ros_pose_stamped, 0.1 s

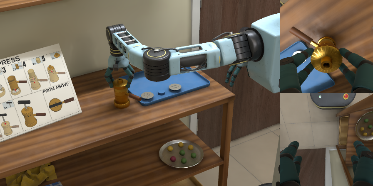R 406 -63 -25, 0 0 -100, 0 100 0, 112, tips 19 -66 131, 19 66 131, -19 66 131, -19 -66 131. L 426 536 108, 0 0 -100, 49 87 0, 51, tips 19 34 130, 19 -34 131, -19 -34 131, -19 35 131. Base. Camera -991 1034 948, 79 -33 -51, -41 -91 -5
right_pose: {position: {x: 0.4059, y: -0.0634, z: -0.0254}, orientation: {x: 0.000, y: -1.000, z: 0.001, w: 0.001}}
right_gripper: {position: 0.1117}
right_thumb: {thumb_x: 0.0186, thumb_y: -0.0658, thumb_z: 0.1312}
right_index: {index_x: 0.0186, index_y: 0.0657, index_z: 0.1312}
right_middle: {middle_x: -0.0186, middle_y: 0.0657, middle_z: 0.1312}
right_ring: {ring_x: -0.0186, ring_y: -0.0657, ring_z: 0.1312}
left_pose: {position: {x: 0.4262, y: 0.5356, z: 0.1081}, orientation: {x: 0.251, y: 0.968, z: 0.000, w: 0.001}}
left_gripper: {position: 0.0510}
left_thumb: {thumb_x: 0.0193, thumb_y: 0.0336, thumb_z: 0.1303}
left_index: {index_x: 0.0186, index_y: -0.0336, index_z: 0.1310}
left_middle: {middle_x: -0.0186, middle_y: -0.0337, middle_z: 0.1310}
left_ring: {ring_x: -0.0186, ring_y: 0.0346, ring_z: 0.1309}
base: {forward: 0.0000, left: 0.0000, turn_left: 0.000}

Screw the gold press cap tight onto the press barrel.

right_pose: {position: {x: 0.4061, y: -0.0634, z: -0.0253}, orientation: {x: 0.000, y: -1.000, z: 0.001, w: 0.001}}
left_pose: {position: {x: 0.4255, y: 0.5350, z: 0.1032}, orientation: {x: 0.563, y: 0.826, z: 0.003, w: -0.002}}
left_gripper: {position: 0.0360}
left_thumb: {thumb_x: 0.0185, thumb_y: 0.0084, thumb_z: 0.1235}
left_index: {index_x: 0.0196, index_y: 0.0050, index_z: 0.1162}
left_middle: {middle_x: -0.0176, middle_y: 0.0060, middle_z: 0.1152}
left_ring: {ring_x: -0.0176, ring_y: -0.0057, ring_z: 0.1159}
